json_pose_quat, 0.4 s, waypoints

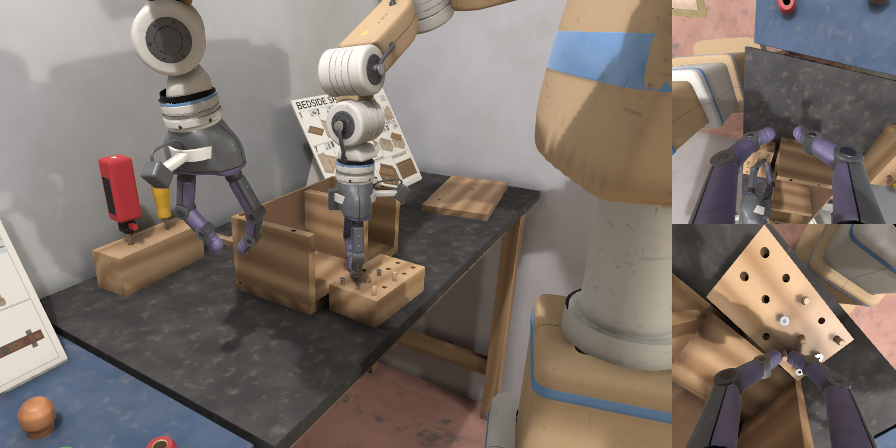R 367 -151 63, 0 0 -100, -45 90 0, 5, tips 0 -11 146, 0 11 146. L 449 87 191, -7 -20 -98, 100 -2 -7, 20, tips 0 19 146, 0 -18 147. Base. Camera 145 582 430, 30 -88 -36, -95 -33 0
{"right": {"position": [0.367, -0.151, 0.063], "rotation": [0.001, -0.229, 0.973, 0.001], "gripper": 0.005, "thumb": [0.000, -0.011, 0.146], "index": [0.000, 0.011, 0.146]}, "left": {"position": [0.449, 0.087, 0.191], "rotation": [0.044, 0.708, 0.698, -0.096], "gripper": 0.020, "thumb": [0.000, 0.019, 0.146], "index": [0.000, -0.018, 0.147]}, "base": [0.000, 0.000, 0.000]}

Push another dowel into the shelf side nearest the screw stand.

{"right": {"position": [0.367, -0.151, 0.083], "rotation": [-0.001, -0.231, 0.973, 0.002], "gripper": 0.000, "thumb": [0.000, 0.000, 0.141], "index": [0.000, -0.003, 0.139]}, "left": {"position": [0.449, 0.087, 0.192], "rotation": [0.047, 0.708, 0.698, -0.099], "gripper": 0.021}}
